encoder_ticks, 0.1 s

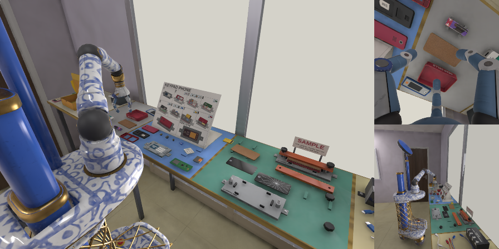R joints -54 50 -18 71 11 65 -47, 469 379 120, -1 -9 -100, 10 99 -9, 80, tips 0 -48 146, 41 24 147, -42 24 147. Torso joints 543. Base. Camera -240 -610 623, 71 51 -48, 57 -82 -3
1428,2613,1844,2861,2177,2786,1508,80,0,-48,146,41,24,147,-42,24,147,543,0,0,2048

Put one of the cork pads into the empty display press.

1431,2621,1846,2861,2178,2777,1508,80,0,-49,146,42,24,146,-42,24,146,543,0,0,2048
